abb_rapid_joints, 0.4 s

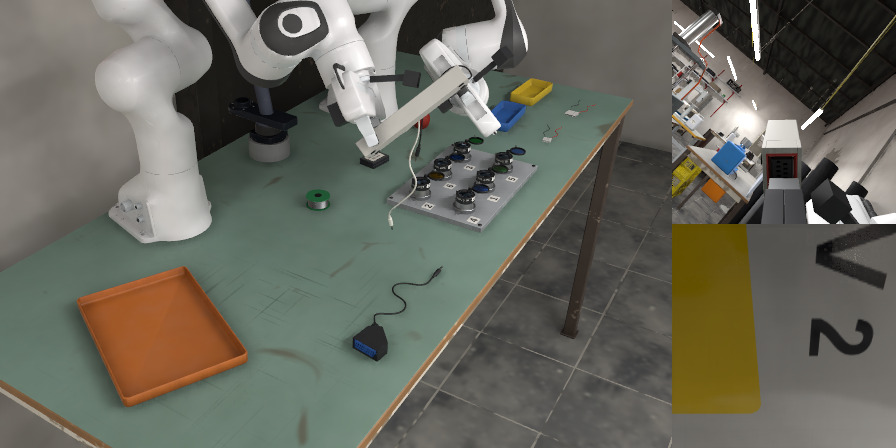R joints 9 -23 0 160 -64 16 39, 487 -271 1138, 60 -16 -78, 33 -84 43, 60. L joints 24 20 10 128 147 86 61, 540 -98 1190, 33 -85 42, -76 3 65, 20. Camera 1097 -1202 1659, -51 68 -53, 80 60 0
T_ROB_R: MoveAbsJ [8.7,-23.2,-0.3,160.1,-64.4,15.9,38.9], vmax, fine, tool0;
T_ROB_R: g_MoveTo 59.9;
T_ROB_L: MoveAbsJ [24.5,20.2,10.2,128.3,147.0,86.4,60.5], vmax, fine, tool0;
T_ROB_L: g_MoveTo 19.7;

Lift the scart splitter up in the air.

T_ROB_R: MoveAbsJ [8.7,-23.3,-0.3,160.2,-64.5,15.8,38.9], vmax, fine, tool0;
T_ROB_R: g_MoveTo 49.9;
T_ROB_L: MoveAbsJ [24.6,20.3,10.4,128.0,147.3,86.0,60.4], vmax, fine, tool0;
T_ROB_L: g_MoveTo 0.2;
